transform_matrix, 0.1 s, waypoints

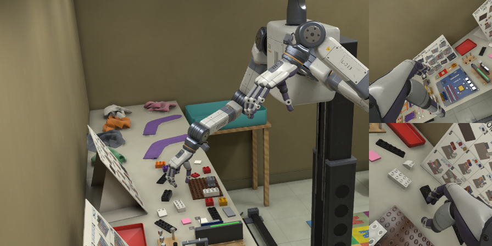R 494 -144 54, -1 0 -100, 97 23 -1, 40, tips 15 19 124, 24 74 126, 7 74 126, -10 41 66, -21 39 59. L 310 450 537, 0 0 -100, -100 0 0, 96, tips 15 12 123, 21 -106 124, 4 -106 125, -13 -107 122, -28 -104 102. Base. Camera 715 1605 948, -14 -93 -34, -98 17 -7
right matrix: -0.230 0.973 -0.006 0.494 0.973 0.230 0.004 -0.144 0.005 -0.005 -1.000 0.054; gripper: 0.040; thumb: 0.015 0.019 0.124; index: 0.024 0.074 0.126; middle: 0.007 0.074 0.126; ring: -0.010 0.041 0.066; little: -0.021 0.039 0.059
left matrix: 0.000 -1.000 0.000 0.310 -1.000 0.000 0.001 0.450 -0.001 0.000 -1.000 0.537; gripper: 0.096; thumb: 0.015 0.012 0.123; index: 0.021 -0.106 0.124; middle: 0.004 -0.106 0.125; ring: -0.013 -0.107 0.122; little: -0.028 -0.104 0.102
base: 0.000 0.000 0.000

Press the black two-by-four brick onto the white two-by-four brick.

right matrix: 0.094 0.996 -0.001 0.527 0.996 -0.094 -0.001 -0.135 -0.001 0.000 -1.000 0.054; gripper: 0.041; thumb: 0.016 0.018 0.124; ring: -0.010 0.041 0.065
left matrix: -0.001 -1.000 0.001 0.311 -1.000 0.001 0.001 0.451 -0.001 -0.001 -1.000 0.536
